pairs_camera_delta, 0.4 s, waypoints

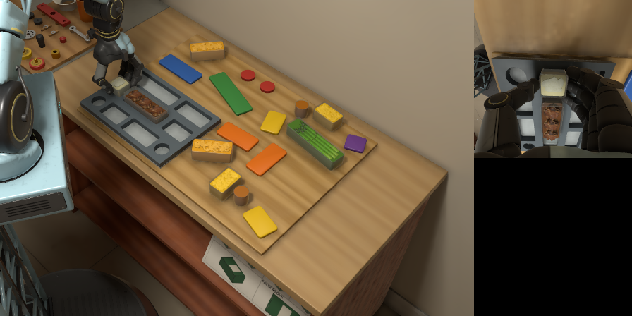R -363 -233 1763, -1 66 75, 69 -54 49, 50, tips 0 -37 176, 30 33 178, 0 36 178, -30 31 178. Base. Camera 1243, 2 -66 -75

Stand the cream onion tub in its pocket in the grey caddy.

position x=+6 y=-25 z=-22 rotation rx=+0.0 ry=-0.8 rz=-0.9 grip=+10 thumb thumb_x=+0 thumb_y=-6 thumb_z=+0 index index_x=+0 index_y=+7 index_z=+0 middle middle_x=+0 middle_y=+5 middle_z=+0 ring ring_x=+0 ring_y=+8 ring_z=+0 | base forward=+0 left=+0 turn_left=+0.0
